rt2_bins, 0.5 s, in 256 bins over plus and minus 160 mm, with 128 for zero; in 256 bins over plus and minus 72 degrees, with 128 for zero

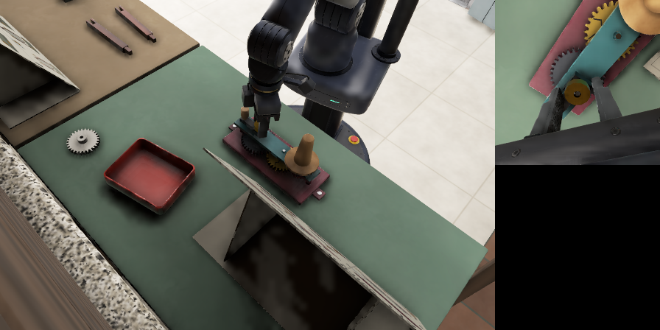R 484 -10 81, -1 0 -100, 78 62 -1, 38. Base. Camera 1043 220 761, -53 -24 -81, -48 87 6

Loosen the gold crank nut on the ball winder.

0 128 128 128 128 128 164 204 128 128 128
